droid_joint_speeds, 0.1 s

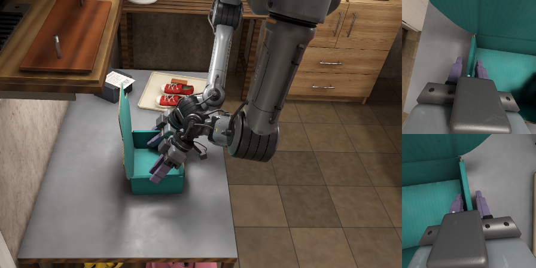R joints 1 14 -78 65 52 -42 36, 301 -118 40, 61 -19 -77, -2 -98 22, 33. L joints 11 18 -95 76 60 -60 38, 296 98 86, 58 21 -79, 3 -97 -23, 33. Torso joints 679. Base. Camera 314 908 964, -13 -74 -66, -99 11 8

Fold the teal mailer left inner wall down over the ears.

[0.00, -0.01, 0.00, -0.01, -0.01, 0.00, 0.00, 0.65, -0.14, -0.21, 0.25, -0.67, -0.54, 0.41, 0.48, 0.65, 0.002, 0.000, 0.000, 0.00]
